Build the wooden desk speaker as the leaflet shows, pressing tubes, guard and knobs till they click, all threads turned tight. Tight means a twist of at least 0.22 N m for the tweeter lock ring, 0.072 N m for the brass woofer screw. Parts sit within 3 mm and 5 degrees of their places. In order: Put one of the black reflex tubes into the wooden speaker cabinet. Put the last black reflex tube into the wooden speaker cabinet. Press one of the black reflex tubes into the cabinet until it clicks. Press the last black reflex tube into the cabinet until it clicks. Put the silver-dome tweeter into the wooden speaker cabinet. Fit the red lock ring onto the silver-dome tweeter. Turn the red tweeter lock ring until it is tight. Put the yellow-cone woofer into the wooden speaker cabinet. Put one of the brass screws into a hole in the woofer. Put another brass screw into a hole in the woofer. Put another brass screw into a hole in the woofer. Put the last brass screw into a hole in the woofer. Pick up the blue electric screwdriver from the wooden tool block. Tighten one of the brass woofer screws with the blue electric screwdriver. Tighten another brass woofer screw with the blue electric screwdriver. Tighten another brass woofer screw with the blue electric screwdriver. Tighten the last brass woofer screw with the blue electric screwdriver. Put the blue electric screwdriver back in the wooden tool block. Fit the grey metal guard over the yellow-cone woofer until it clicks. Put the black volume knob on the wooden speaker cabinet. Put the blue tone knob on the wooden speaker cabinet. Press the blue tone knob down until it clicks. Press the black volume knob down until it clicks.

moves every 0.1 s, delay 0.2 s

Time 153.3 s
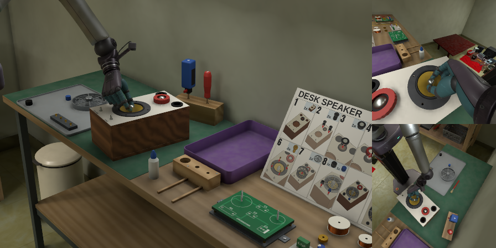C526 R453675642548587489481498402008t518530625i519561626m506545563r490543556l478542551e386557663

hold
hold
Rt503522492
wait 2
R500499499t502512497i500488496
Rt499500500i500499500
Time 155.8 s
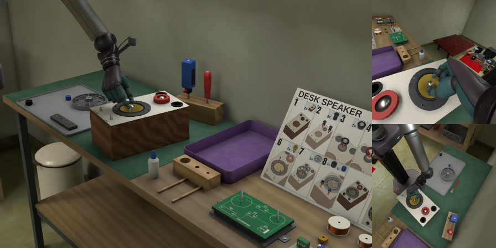C526 R453671642548587489481498402017t515524625i515569625m506543574r490540566l479539560e385554662

hold
Rt499496500i499506501
Rt499485502i499515502
Rt500473500i500527500
Rt500470498i500527498
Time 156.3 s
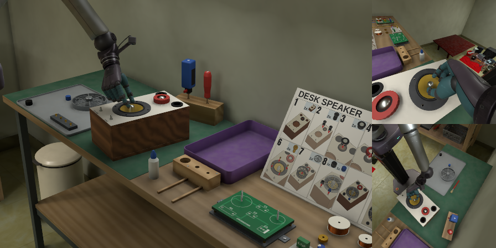C526 R453670642548587489481498402020t515523625i515572626m506543574r490540566l479539560e385553662

Rt501477497i501520497
Ri500511497
hold
Ri500502499
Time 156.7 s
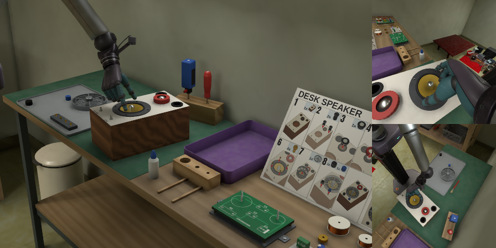C526 R453670642548587489481498402067t515490624i515602625m506543574r490540566l479539560e385553662

hold
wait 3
R492494503499495502500t500511501i500488502
R484489508498489503500t500516501i500482497
R472488515497484505500t500514499i500483496
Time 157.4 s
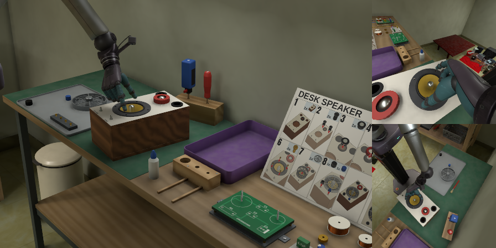C526 R453670642548587489481498402071t515488623i515605624m506543574r490540566l479539560e385553662

R464492520496481505500t500510493i501486485
R460498523495479506500t500511486i501489485e469488513
R459502523495479506500t500511484i501490489
R459504523495479506500t501512488i501490496
